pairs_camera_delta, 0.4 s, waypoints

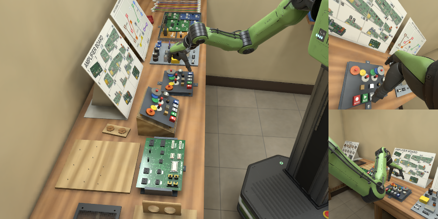R 69 -205 1457, 11 68 72, -78 -39 49, 70, tips 15 -11 123, 15 105 124, 7 43 74, -10 40 66. Base. Camera 894, -2 -77 -64

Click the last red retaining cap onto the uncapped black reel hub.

position x=+13 y=+19 z=-29 rotation rx=-6.2 ry=+0.6 rz=+7.2 grip=+1 thumb thumb_x=+0 thumb_y=-1 thumb_z=+0 index index_x=+0 index_y=+0 index_z=+0 middle middle_x=+0 middle_y=+0 middle_z=+0 ring ring_x=+0 ring_y=+0 ring_z=-1 | base forward=+0 left=+0 turn_left=+0.0
